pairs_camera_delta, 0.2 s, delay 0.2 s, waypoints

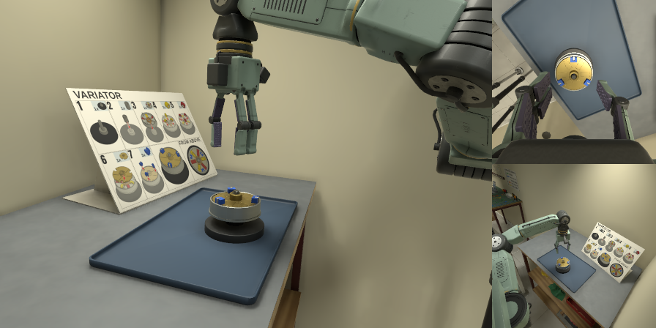R -29 -40 579, -6 97 22, -69 -20 70, 70. Base. Camera 273, 5 -97 -22

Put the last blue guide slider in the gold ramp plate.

position x=+4 y=-10 z=+2 rotation rx=+0.0 ry=-0.4 rz=-0.3 | base forward=+0 left=+0 turn_left=+0.0
